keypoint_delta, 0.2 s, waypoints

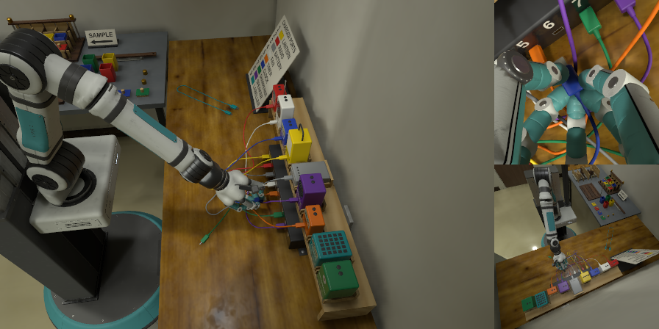R 28 847 540, 61 79 10, -78 61 -13, 12, tips 0 -25 145, 15 -4 149, 7 7 144, -5 6 146, -12 -4 149. Base. Camera 906, 1 78 63, 100 -1 0

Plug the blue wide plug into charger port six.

R500500501492507499510493502t500505498i482505490m494494495r508490493l517506490 B500500500
